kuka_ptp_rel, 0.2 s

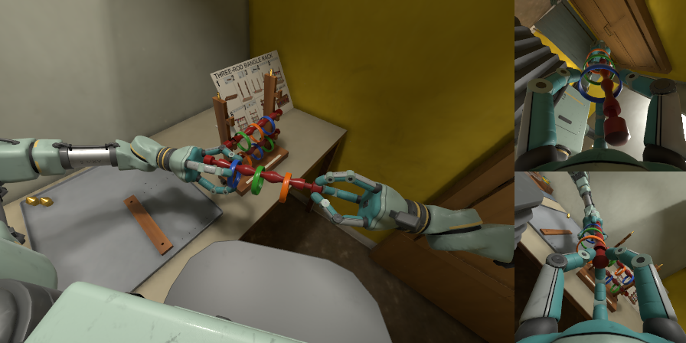R joints 82 67 -106 137 33 22 100, 345 -61 249, 13 99 5, 96 -14 25, 19, tips 0 -16 146, 14 9 146, -17 10 146. L joints 90 70 -113 117 -7 56 -54, 370 136 225, -7 -100 -1, 98 -7 18, 63, tips 0 40 147, 35 -20 147, -34 -19 146. Torso joints 299. Base. Head 12 48. Camera 102 17 552, 65 14 -75, 21 -98 0

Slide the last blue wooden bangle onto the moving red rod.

R: GRIP(4.0)
L: GRIP(64.7)
L: SET_thumb({thumb_x 0.0, thumb_y 9.5, thumb_z 1.5})
L: SET_index({index_x 12.6, index_y -7.0, index_z 2.7})
L: SET_middle({middle_x -10.8, middle_y -6.1, middle_z 2.4})
